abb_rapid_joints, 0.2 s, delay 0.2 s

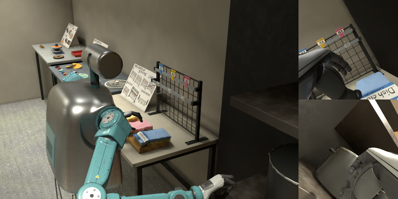R joints -49 40 50 116 23 7 38, 378 -565 263, 81 -14 -57, 56 -10 82, 6, tips 18 32 107, 18 62 108, 6 43 74. L joints 38 84 -90 132 -63 -58 140, 406 297 149, 65 -24 -72, -75 -10 -65, 49, tips 15 -16 124, 21 -79 125, 4 -81 125. Torso joints 293. Base. Camera -320 -1287 1005, 42 83 -37, 89 -46 0
T_ROB_R: MoveAbsJ [-49.1,39.8,50.1,116.5,22.6,6.7,37.8], vmax, fine, tool0;
T_ROB_R: g_MoveTo 5.7;
T_ROB_R: Set_thumb [17.5,31.9,106.5];
T_ROB_R: Set_index [18.1,61.7,107.6];
T_ROB_R: Set_middle [6.1,43.5,73.9];
T_ROB_L: MoveAbsJ [37.5,83.6,-90.2,131.6,-63.2,-58.1,140.1], vmax, fine, tool0;
T_ROB_L: g_MoveTo 49.0;
T_ROB_L: Set_thumb [15.4,-16.2,124.1];
T_ROB_L: Set_index [20.9,-79.4,125.4];
T_ROB_L: Set_middle [4.2,-81.0,125.1];
Set_torso [293.5];
Set_base [0.0,0.0,0.0];

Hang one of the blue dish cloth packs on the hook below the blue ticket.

T_ROB_R: g_MoveTo 5.5;
T_ROB_R: Set_thumb [17.6,31.1,107.0];
T_ROB_R: Set_index [18.1,61.3,107.5];
T_ROB_R: Set_middle [6.3,43.5,74.2];
T_ROB_L: MoveAbsJ [37.3,77.4,-100.4,117.0,-82.6,-60.6,151.7], vmax, fine, tool0;
T_ROB_L: g_MoveTo 40.8;
T_ROB_L: Set_thumb [15.4,-18.8,124.0];
T_ROB_L: Set_index [20.9,-73.8,125.4];
T_ROB_L: Set_middle [4.3,-74.1,125.1];
Set_base [0.0,0.2,0.0];
